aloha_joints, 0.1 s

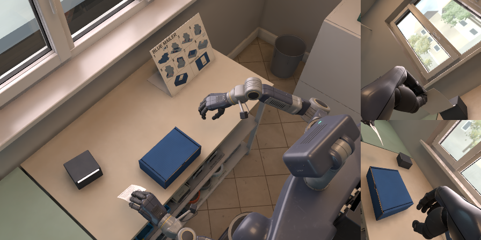R joints 63 60 -72 108 66 -66 -5, 507 -179 212, 17 10 -98, 77 61 20, 25, tips 15 27 124, 21 66 126, 4 67 125, -13 67 122, -28 70 110. L joints 33 -17 -10 117 83 -23 -82, 491 262 211, 87 2 -49, -49 -1 -87, 0, tips 15 -39 124, 20 -49 125, 4 -51 125, -12 -47 122, -28 -49 109. Torso joints 540. Base. Camera 41 560 1458, 36 -43 -83, -76 -65 1
[0.583, -0.303, -0.181, 2.050, 1.447, -0.398, -1.439, 0.00, 0.015, -0.039, 0.124, 0.020, -0.049, 0.125, 0.004, -0.051, 0.125, -0.012, -0.047, 0.122, -0.028, -0.049, 0.109, 1.102, 1.039, -1.254, 1.881, 1.158, -1.150, -0.087, 0.26, 0.015, 0.027, 0.124, 0.021, 0.066, 0.126, 0.004, 0.067, 0.125, -0.013, 0.067, 0.122, -0.028, 0.070, 0.110, 0.540, 0.000, 0.000, 0.000]

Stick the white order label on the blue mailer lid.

[0.524, -0.325, -0.341, 2.043, 1.431, -0.209, -1.504, 0.00, 0.017, -0.053, 0.119, 0.021, -0.045, 0.123, 0.004, -0.047, 0.123, -0.012, -0.047, 0.122, -0.028, -0.050, 0.109, 0.988, 1.104, -1.249, 1.794, 1.191, -1.153, -0.100, 0.26, 0.015, 0.028, 0.124, 0.021, 0.067, 0.126, 0.004, 0.067, 0.125, -0.013, 0.067, 0.122, -0.028, 0.069, 0.109, 0.540, 0.000, 0.000, 0.000]
